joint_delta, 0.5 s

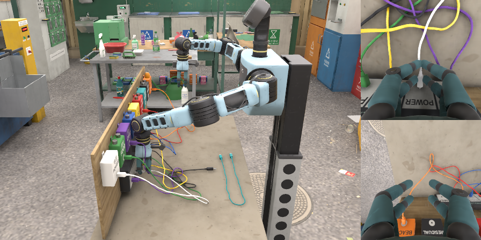R joints 101 80 -90 119 -84 98 130, 399 -331 1117, 2 0 -100, 0 100 0, 30, tips 18 -23 131, 19 23 131, -19 23 131, -19 -24 131. L joints 84 39 -108 76 -89 68 130, 541 236 907, 0 0 -100, -4 100 0, 0, tips 18 6 130, 19 -5 130, -19 -12 130, -19 10 130. Torso joints 783. Base. Camera 331 1406 1657, 4 -91 -40, -100 -4 -1

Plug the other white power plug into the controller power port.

R498494499492499499498501i500500500m500500500r500500500 L492475507448510501473500t501465471i500546448m500547453r500453451 B500500500
